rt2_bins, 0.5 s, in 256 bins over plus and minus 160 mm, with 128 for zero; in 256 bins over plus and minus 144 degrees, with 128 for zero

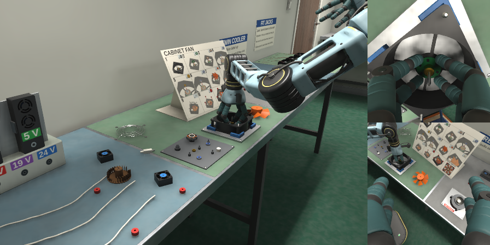R 433 -146 387, 50 63 -60, 82 -56 9, 112, tips 19 -66 131, 19 66 131, -19 66 131, -19 -66 131. L 501 271 28, -1 1 -100, -31 -95 0, 16, tips 19 17 130, 19 -15 130, -19 -16 130, -19 16 130. Base. Camera -218 1015 462, 74 -54 -39, -59 -81 0

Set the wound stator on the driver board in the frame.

0 128 128 128 128 128 128 0 128 128 128 128 128 128 128 128 128 128 128 128 128 129 142 128 128 128 169 128 133 128 128 123 128 128 123 128 128 133 128 128 128 128
